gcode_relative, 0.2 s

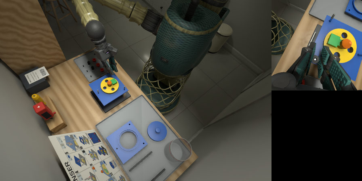R 550 -169 159, 5 42 -90, 99 -12 0, 17. Camera 916 192 879, -42 -22 -88, -60 80 9

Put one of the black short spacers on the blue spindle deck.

G91 G1 X-1.4 Y-0.4 Z-0.6 A0.0 B0.0 C0.0 S0.4
